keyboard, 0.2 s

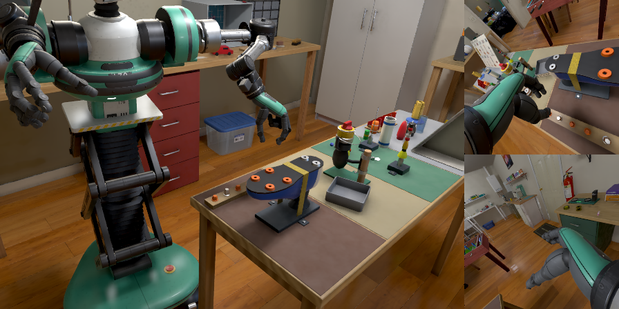R -254 205 557, 81 54 -25, -26 -6 -96, 96, tips 15 -12 123, 21 106 124, 4 106 125, -13 107 122, -28 104 102. L 137 443 955, -1 100 -9, -100 0 7, 31, tips 15 -24 125, 24 -70 125, 6 -69 125, -10 -40 66, -22 -40 60. Base. Camera 614, 2 46 89, 100 -5 0

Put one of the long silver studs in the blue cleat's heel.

L> a6 f40 w15 i2 q1
